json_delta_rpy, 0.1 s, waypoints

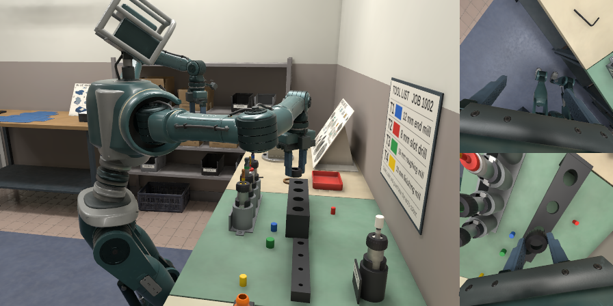R 445 -313 159, 1 0 -100, 100 9 1, 40. L 341 239 231, 0 0 -100, 0 -100 0, 110. Base. Camera -183 -1179 512, 41 87 -27, 90 -43 0

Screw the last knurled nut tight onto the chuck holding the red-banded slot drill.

{"right": {"position": {"x": -14.2, "y": 25.0, "z": 12.6}, "rotation": {"roll": 0.1, "pitch": 0.7, "yaw": 5.6}, "grip": 0.28}, "left": {"position": {"x": 0.0, "y": 0.2, "z": -0.3}}, "base": {"forward": 0.1, "left": 0.0, "turn_left": 0.0}}
